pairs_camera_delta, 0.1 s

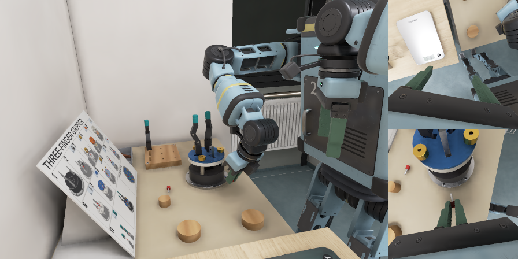R 118 153 796, -26 70 66, 78 -25 57, 10. L 258 20 486, 3 94 33, 30 -32 90, 94. Base. Camera 473, -4 -94 -33

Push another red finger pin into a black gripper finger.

R: position x=+21 y=-55 z=+10 rotation rx=+1.6 ry=-9.7 rz=-5.7 grip=-10 | L: position x=+0 y=+0 z=+0 rotation rx=+0.0 ry=+0.0 rz=-0.1 | base forward=+0 left=+0 turn_left=+0.0
